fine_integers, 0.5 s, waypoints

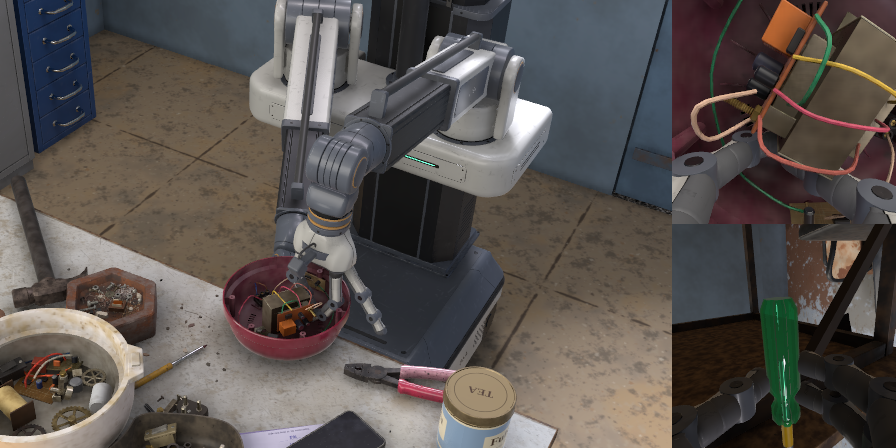R 726 202 666, 80 59 1, -59 80 -1, 14, tips 0 -16 145, 12 15 146, -12 14 146. L 728 212 804, 4 -5 -100, -10 -99 5, 42, tips 0 6 143, 12 -5 145, -12 -102 130. Camera 1684 700 1753, -72 -35 -60, -48 88 6
72602,20172,66615,-4986,14987,4958,1375,0,-1628,14483,1151,1517,14559,-1152,1398,14574,72807,21223,80438,30892,-1553,672,4250,0,627,14309,1152,-492,14516,-1152,-10174,12982

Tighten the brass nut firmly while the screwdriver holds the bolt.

72744,20268,67006,-6966,14374,6990,31,0,493,13437,1152,-155,13973,-1151,-59,13944,72849,21173,79405,30890,-1557,553,3977,0,281,13921,1152,-696,14625,-1151,-10091,12941
